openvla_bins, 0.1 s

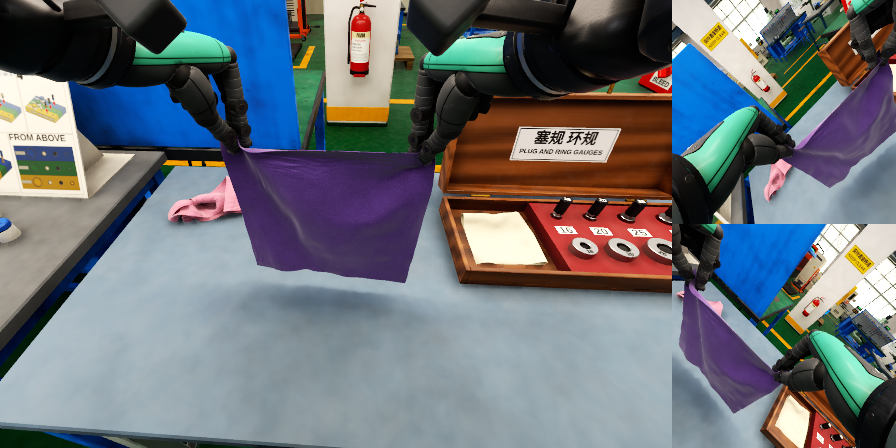R 96 -82 318, -7 53 84, -23 -83 51, 0, tips 15 40 125, 24 48 125, 8 49 126, -10 43 55, -22 42 50. L -113 -95 329, 11 52 85, -36 81 -46, 0, tips 14 -41 126, 24 -50 126, 5 -49 126, -10 -43 56, -22 -42 51. Base. Head 4 36. Camera 444, -1 -72 -70

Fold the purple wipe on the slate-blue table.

128 128 128 129 129 127 1 128 128 128 128 128 128 128 128 128 128 128 128 128 128 128 128 128 128 128 128 128 0 128 128 128 128 128 128 128 128 128 128 128 128 128 128 128 128 128 128 128 128
